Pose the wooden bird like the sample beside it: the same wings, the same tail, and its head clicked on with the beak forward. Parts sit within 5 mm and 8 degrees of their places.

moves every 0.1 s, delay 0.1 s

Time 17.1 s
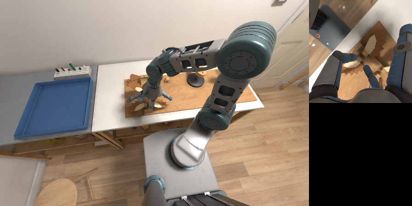C561 R493651338486599498486500599031t500475658i625500637m500525657r376500638e551543309 E492561

R499520499
R499517500
R500509500
R500503500
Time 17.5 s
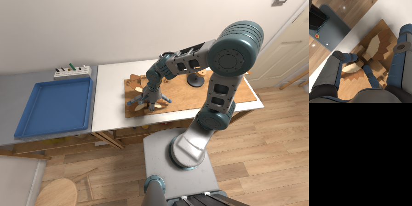C561 R492658337486599497486501599031t500474658i625500637m500525658r376500638e546544312 E492561

hold
hold
Rt500512500m500489500
Rt500505498i498500502m500493497r501500501
Rt500512494i494500505m500482491r504500504
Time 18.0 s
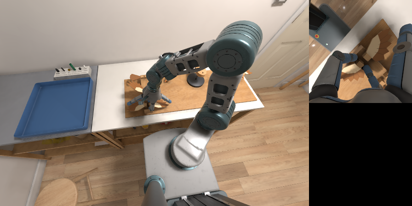C561 R492658337486599497486501599028t500477658i625500637m500524658r376500638e546544312 E492561

Rt500517490i493500506m500474485r507500506
Rt500514494i493500506m500481491r507500506
Ri493500505r507500505
R500495500i493500505m500481490r507500505
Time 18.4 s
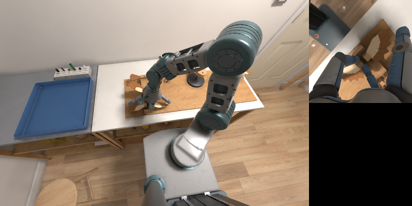C561 R492658337486599497486501599014t500483656i618500643m500516656r381500643e546544312 E492561

R500486500t500513494i493500505m500479489r507500505
R504479502502500502500i493500505m500478488r507500505
R510478506505500505500t500514493i493500505r507500505
R521479513509500508500i493500504m500478487r507500504
